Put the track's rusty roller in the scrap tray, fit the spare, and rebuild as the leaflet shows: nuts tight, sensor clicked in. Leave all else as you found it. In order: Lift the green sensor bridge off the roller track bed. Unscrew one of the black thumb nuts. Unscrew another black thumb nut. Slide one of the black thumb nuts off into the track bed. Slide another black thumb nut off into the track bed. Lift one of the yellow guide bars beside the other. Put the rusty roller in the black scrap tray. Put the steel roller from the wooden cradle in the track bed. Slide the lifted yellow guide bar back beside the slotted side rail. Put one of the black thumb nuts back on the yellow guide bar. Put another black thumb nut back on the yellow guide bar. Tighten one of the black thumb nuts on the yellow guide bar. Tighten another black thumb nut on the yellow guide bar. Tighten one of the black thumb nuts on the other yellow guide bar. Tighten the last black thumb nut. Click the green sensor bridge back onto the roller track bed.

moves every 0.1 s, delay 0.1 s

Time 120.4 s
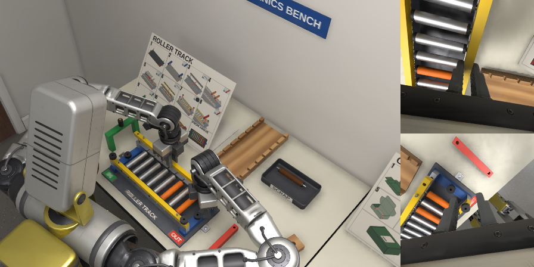C548 R503762408500600500517500401032e542711347 L476777461500600500569500572013e406713477

hold
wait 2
L500502500500500499500
L500504500
L500506500
L500506499501500500500
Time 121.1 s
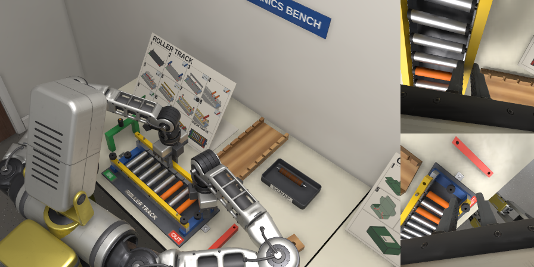C548 R503762408500600500517500401032e542712347 L476779461501600500569500572013e406714477

L500506498503500497500
L500504497505500495500
L499502498
L499503498501500499500
L498503499
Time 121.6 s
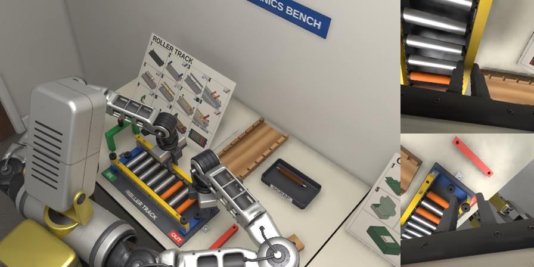C548 R503762408500600500517500401032e542712347 L476781461506600506569492572013e404714478

L498502500
L497501500
L497502501
L498503500498500502500
L499504499497500503500
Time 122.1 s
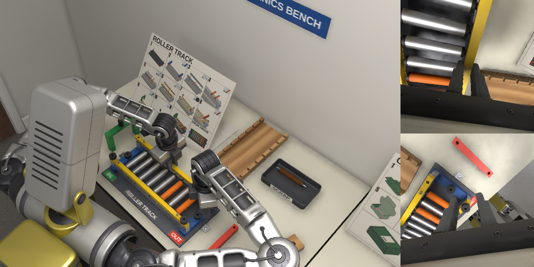C548 R503762408500600500517500401032e542712347 L476782461506600506569492572013e404714478

L500505499497500503500
L500505499498500502500
L501505499498500502500
L501504500498500502500
hold
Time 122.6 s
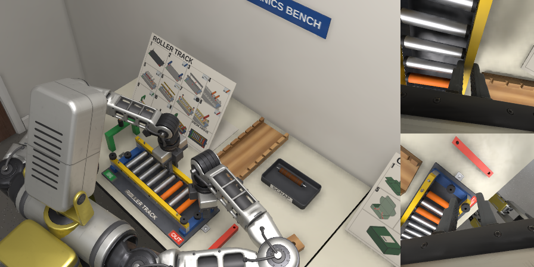C548 R503762408500600500517500401032e542712347 L476784461502600502569498572013e406716478

hold
L500500500500500500500
hold
R500501501500499500500 L500500500500500500519
R498506505500493500500
R495512510500484500500e500500512 L500498500
R492520518500471500500e500502522 L500492501e500493499
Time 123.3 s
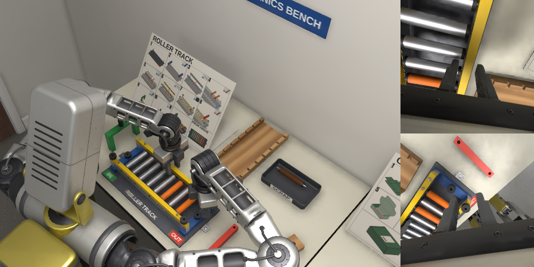C548 R502764409500600500524500403032e542712350 L476785461501600501569499572032e406717477

R490527524500461500500e500507529 L499485501
R490533523500462500500 L497480502499496500500
R492534519500470500500 L492478504499490501500
R496528511500483500500 L485485507500477501500
R499520503 L478493510500464500500
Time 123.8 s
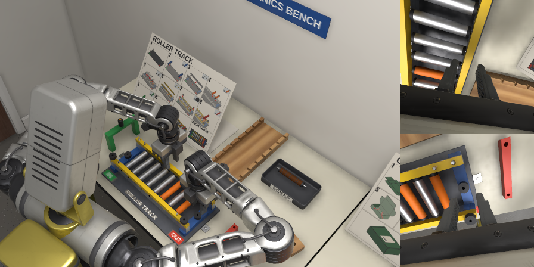C548 R497780420500600499575500434032e541718364 L474776462500600500561500580032e402711478

R500510500 L474499512500456500500
L472500514500454500500e472492506
R500500500 L471501514500453500500e471492505
L471501514500453500500e471494504
L471501515499453500500e471495503
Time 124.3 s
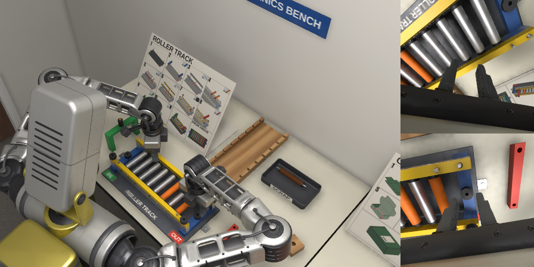C548 R497783420500600500576500435032e542719364 L459775469501600501481500598032e387707481

L471500515499453500500
L470501514500453501500
L471501514500453501500
L472501514500454500500
L473502513500456500500
